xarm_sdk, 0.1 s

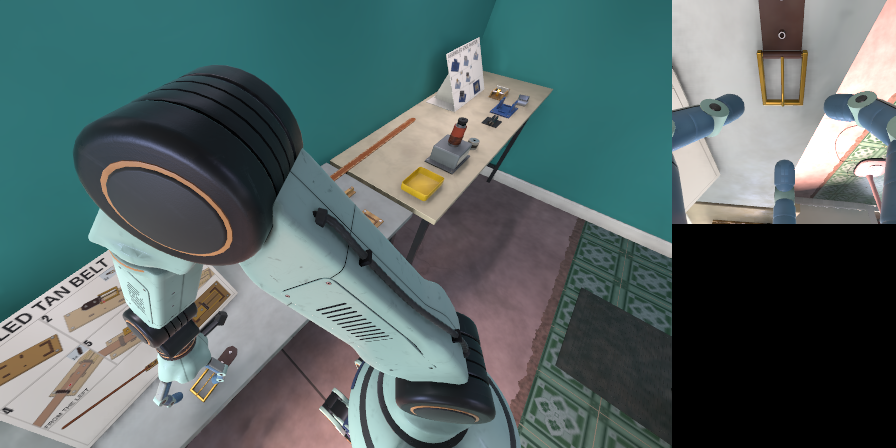R 314 296 75, -4 24 -97, -95 28 11, 66, tips 0 -41 144, 36 21 144, -35 21 144. Base. Head -47 50. Camera 25 154 714, 44 -47 -77, -73 -69 0
arm.set_servo_cartesian([313.9, 295.5, 75.3, 173.5, 12.5, -107.8])
arm.set_gripper_position(398)
arm.move_thumb(0.0, -41.2, 143.8)
arm.move_index(35.7, 21.0, 144.0)
arm.move_middle(-35.3, 21.0, 144.1)
base.move(0.0, 0.0, 0.0)
head.move(-46.7, 50.2)

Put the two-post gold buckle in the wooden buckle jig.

arm.set_servo_cartesian([314.6, 297.7, 55.4, 173.1, 12.7, -107.9])
arm.set_gripper_position(400)
arm.move_thumb(0.0, -41.3, 143.8)
arm.move_index(35.9, 21.2, 144.1)
arm.move_middle(-35.5, 21.2, 144.1)
base.move(-0.1, 0.3, 0.0)
